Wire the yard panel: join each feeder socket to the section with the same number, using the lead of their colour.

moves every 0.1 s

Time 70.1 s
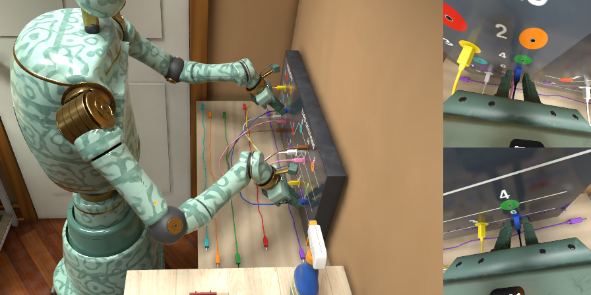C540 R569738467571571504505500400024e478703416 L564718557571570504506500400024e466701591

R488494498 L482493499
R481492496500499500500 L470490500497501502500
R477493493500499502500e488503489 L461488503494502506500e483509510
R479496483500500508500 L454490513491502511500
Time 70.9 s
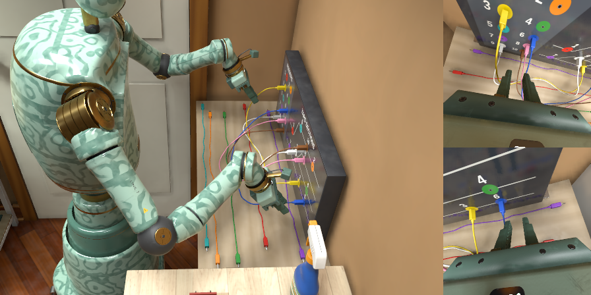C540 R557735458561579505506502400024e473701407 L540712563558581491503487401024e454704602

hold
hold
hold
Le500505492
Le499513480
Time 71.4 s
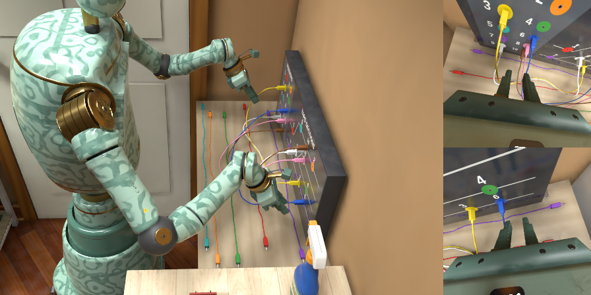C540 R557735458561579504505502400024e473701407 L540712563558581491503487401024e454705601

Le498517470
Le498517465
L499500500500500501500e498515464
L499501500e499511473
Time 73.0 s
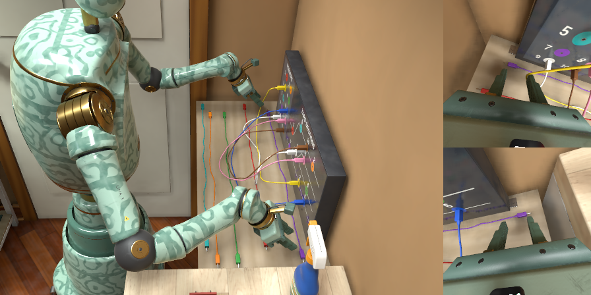C540 R561740433568574506508500400042e463695392 L549737595566574508516497401042e443714594

R508513491500500494500 L514525511506495493500
R507511496500500497500 L511520506
R504507500 L506513503501499499500
hold
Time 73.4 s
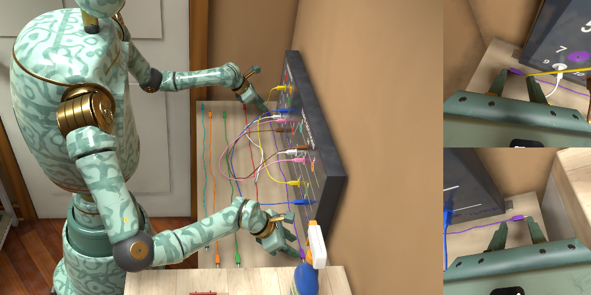C540 R563744431571571505508500400042e462697393 L553743597570570513519499402042e443714594

hold
R500499500
R501500500500500500496 L501504501501500501496
R505504500 L505509502
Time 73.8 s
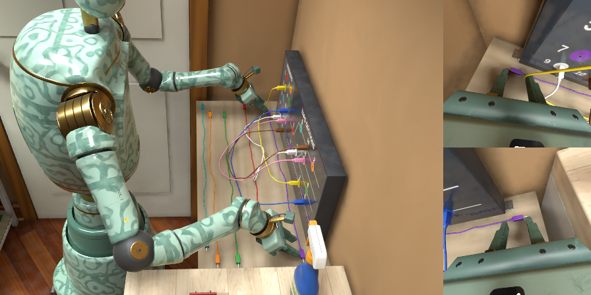C540 R563745431571571505508500400038e462697393 L554743597570570513518500402039e443714594

R510509501 L509514504
R512513502500501500500 L510519504501500502500
R511513502 L509522505
R507512501 L506522506
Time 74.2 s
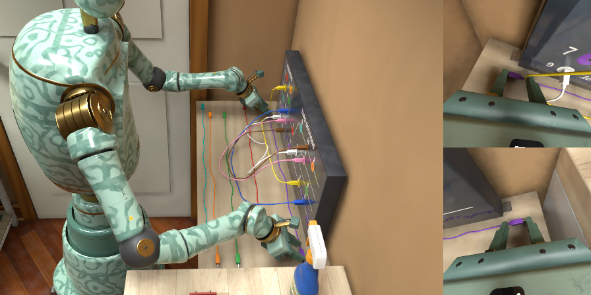C540 R567750431571571505507500400038e465699397 L558747597571569512518499402040e446713593

R505508501 L503519505
L500518505
R502501502
hold
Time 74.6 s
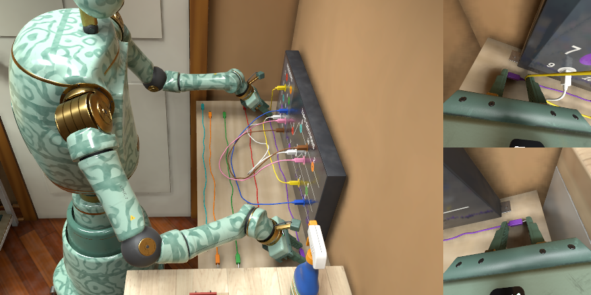C540 R568752431571571505507500400038e466699398 L558749597571569511517499401040e447713593

R501500502500500501485 L499514506502499504483
hold
hold
hold
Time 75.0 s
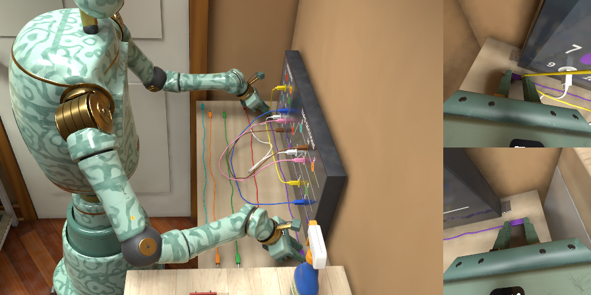C540 R568752431570571505507501400027e466699398 L559749597571569512517499401025e447713593

R497500501499500500494 L495513506e499502495
R489499501 L488512505
R480498500 L479511504
R472499499e477501486 L471511505
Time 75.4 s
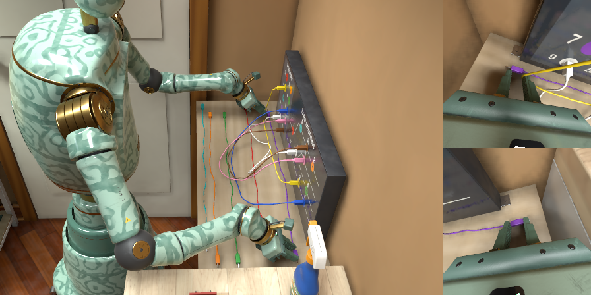C540 R562751430570571505507500400027e462699395 L553749597571569512517499401025e443714593

R470500499 L469511504
R473501499 L470512503
R482501500500500500510 L478513504501499503511
R492501501500500500509 L488513505
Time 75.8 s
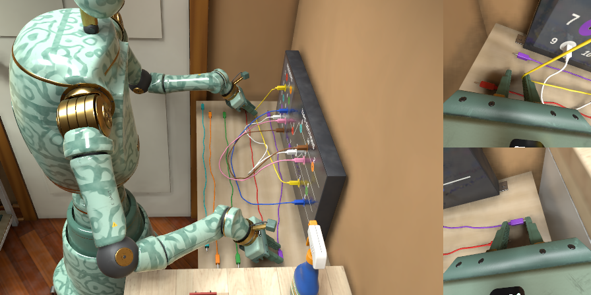C540 R552752430570571505507500400037e454699391 L543749596571569512517499401036e433717595

hold
hold
hold
hold
hold
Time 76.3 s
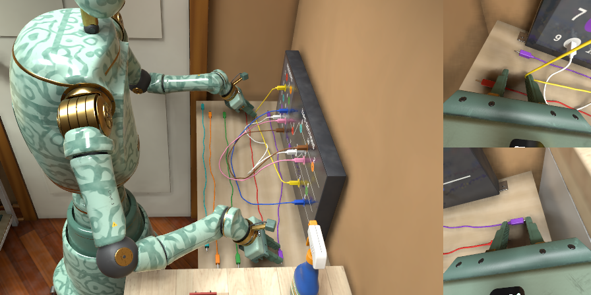C540 R552752430571571505507500400036e453699390 L543750597571569512517499401037e432717595

L498507503502499503500
hold
R500500502
L497507504
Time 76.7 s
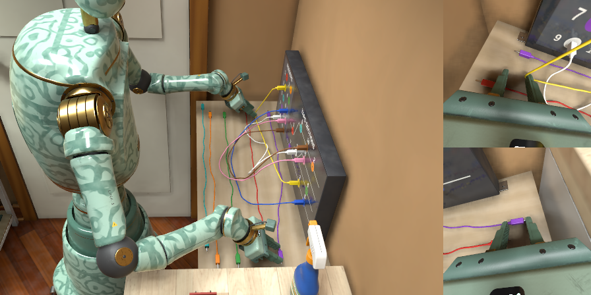C540 R552752430571571505507500400036e453699390 L543750597571569512517500402037e432717595

hold
hold
hold
R499489501500501501491 L496497503500499504490
R497480500501504502500 L495488503499499506500e505499499
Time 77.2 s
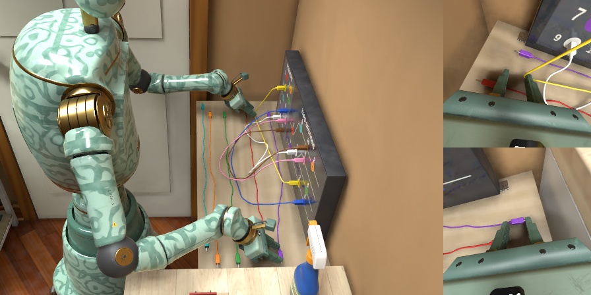C540 R552750430570571505506500400027e453698390 L543749596570570512517499402028e432717595

R497480500502512505500 L495487504497498510500
R497488501503520509500 L497490503495496513500
R498492501503525510500 L497491502495494513500
R498492501502526509500e515520531 L497491501496492513500
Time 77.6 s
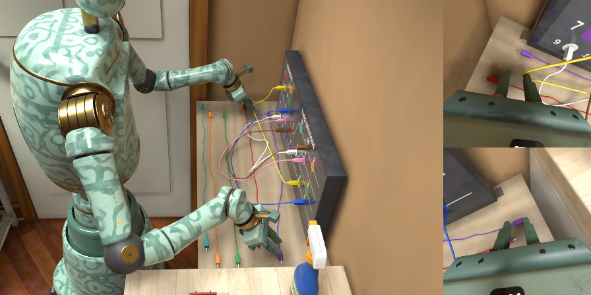C540 R551744430562578491481504402027e457701395 L542744597558581510522496402028e438716594

R497492500500526508500e516520536 L496491502497490511500
R496492500498526508500 L497491501499488509500
R496492500497527506500 L497491500502486507500
R497493500496527504500 L497492500504484505500
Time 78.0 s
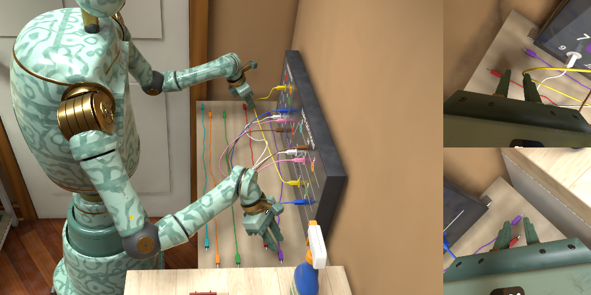C540 R549740430547583469446499416027e464708410 L540741597545588516538498407027e446715589

R499495500495528503500 L498496501505481503500
R500497500495527502500 L500500502507479501500
R502501500494527500500 L502504502508478499500
R504504500494527499500 L503506502510476497500
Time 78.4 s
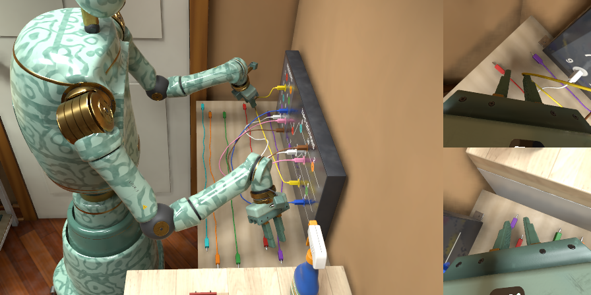C540 R550739430528581449418493443027e471712428 L541741597536586535562506422027e451715581

R504506502493525497500 L503506502510475495500
R503506502493523496500 L503506502510475494500
R503505501494522495500 L503506503510475492500
R503505501495520494500 L502506504510476492500
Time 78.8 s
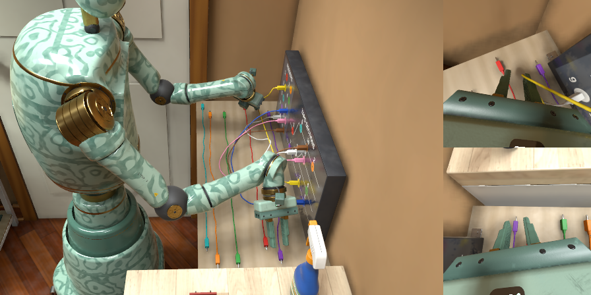C540 R551742430512575434403494476027e478709441 L542743597526578557586508450028e457713572

R504507502496516494500 L503508504508480492500
R505508502497511496500 L503509505506484494500
R503504501498506498500 L501507507504490496500
R501501501 L499504507
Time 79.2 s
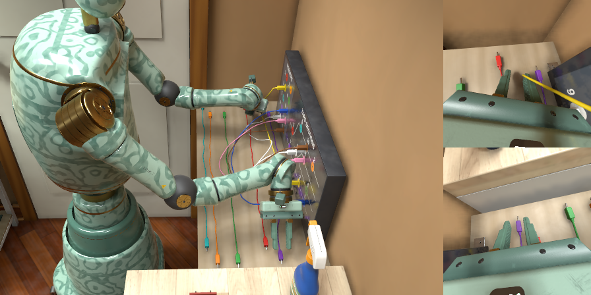C540 R553745430504571429400499493027e482705446 L544746596520571567595502470028e461711567

hold
hold
hold
hold
L500501508499508504515
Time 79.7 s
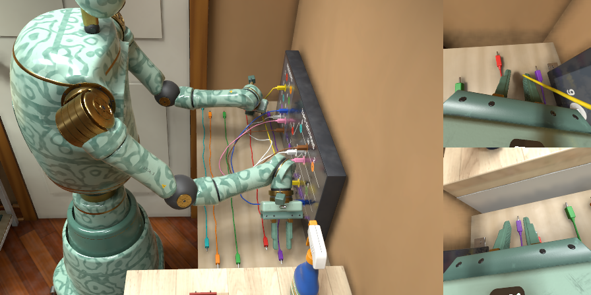C540 R553745430504571429400499493027e483705446 L544746596520571568595501470028e461711567

L501499508497517507500
L502499507495522508500
L503499504494524507500
R499500501500500499500 L503498503494525505500
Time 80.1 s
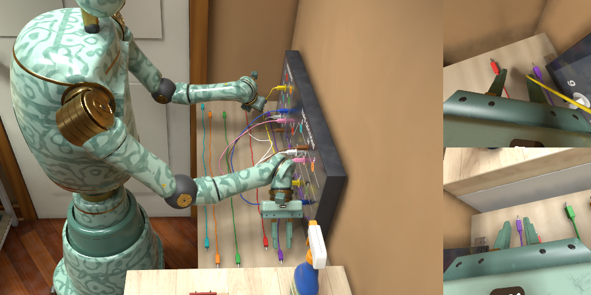C540 R553745430504571429400499493027e483705446 L545745598531577555582507444043e457713575

L503498502494525504500
L504498501493525503500
R500499500 L505498500493525502500
L506498499494526500500
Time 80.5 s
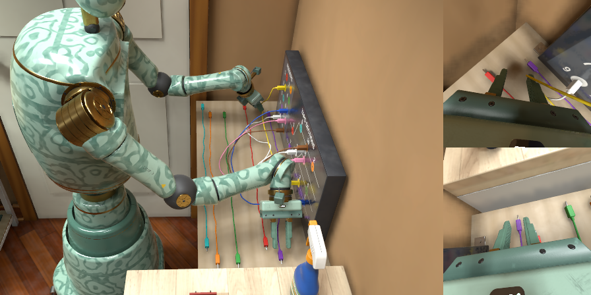C540 R553745430505571429400500493027e482706446 L547744598544583535557504418043e452713586

L507498499496526497500
L508498499499524493500
L509498499501522489500e482499523
L510501499503516488500
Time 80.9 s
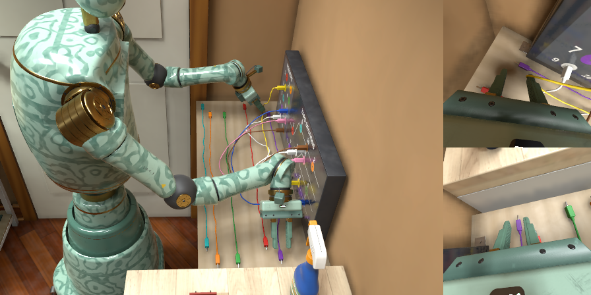C540 R553745430505571429400500493027e482706446 L550744598559579516527499404043e446711597

R499500500 L511502500505509489500
L508501500503503493500
L503500500501501497500
L500499500
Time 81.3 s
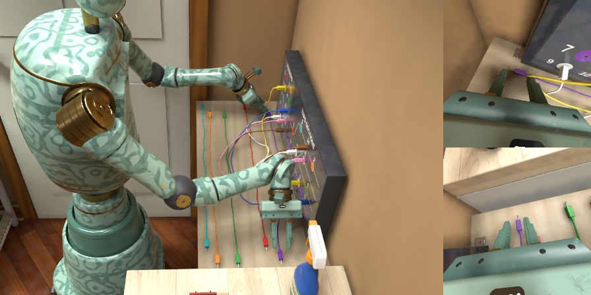C540 R553745430505571429400500493027e482706446 L554745598568572514519501402043e444712599

hold
hold
hold
R499499499
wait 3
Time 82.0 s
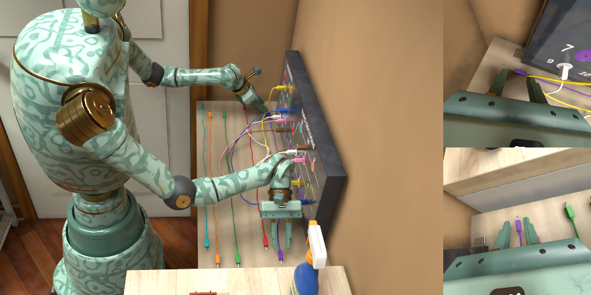C540 R553745430505571429400500493027e482706446 L554745598569571514519501402043e444712599

L504504499500500499496
L509509497500501499500
L510512496499501499500
L508512497
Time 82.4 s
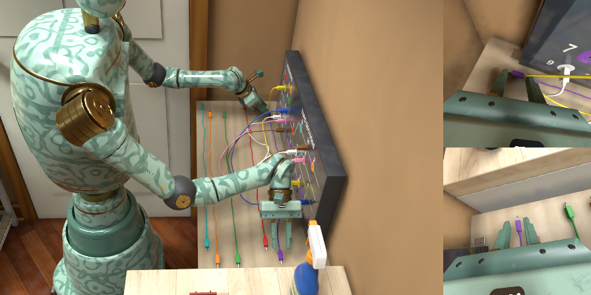C540 R553745430505571429400500493027e482706446 L557748597569571513518500402039e446711598

L505511498
L503509500
L501508502
L499507503501500501484
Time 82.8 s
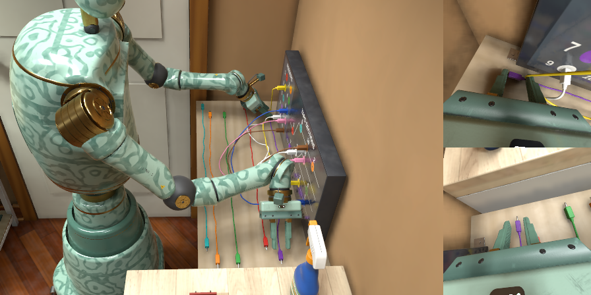C540 R553745430505571429400500493027e482706446 L559750596571570512518499402039e448711597

hold
hold
L499507504
L495507504
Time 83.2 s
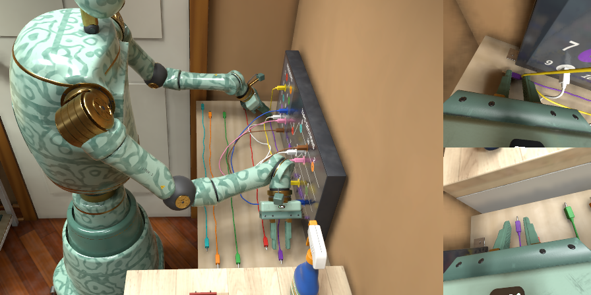C540 R553745430505571429400500493027e482706446 L559749595571569512517499401024e447711597

L487506503
L478506502
L471506502e474508504
L469506502e472507504
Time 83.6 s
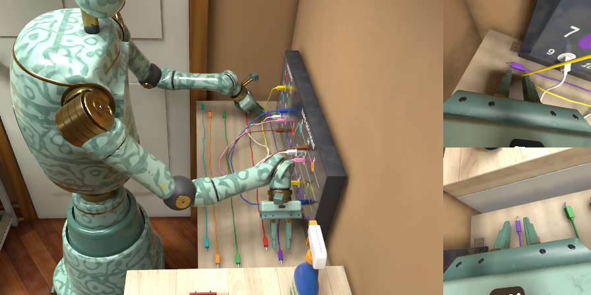C540 R553745430505571429400500493027e482706446 L551749595571569512517499401024e440713599

L470507501e474505504
L479505501500500502513e482503503
Le491502501
L496504502
